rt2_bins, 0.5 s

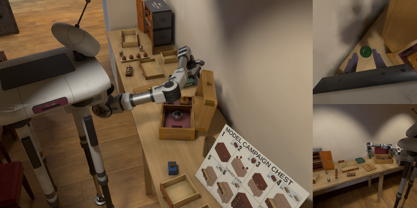R 858 -9 122, 29 -42 -86, -81 -59 1, 43. Base. Camera -56 -1166 1115, 36 70 -62, 88 -48 -3

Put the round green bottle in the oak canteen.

0 133 121 111 128 128 128 155 128 128 128
